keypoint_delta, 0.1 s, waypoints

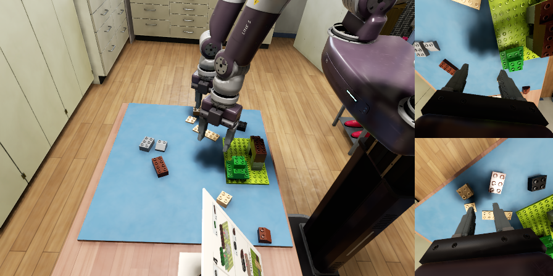R 29 534 726, -1 100 0, 93 1 -36, 41. L 52 489 506, -10 99 -11, 89 4 -46, 68. Base. Camera 1495, 5 69 72, 100 -7 0

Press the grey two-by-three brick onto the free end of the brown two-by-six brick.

R500500499501500502501500503 L452510514457502489500493542 B501500500
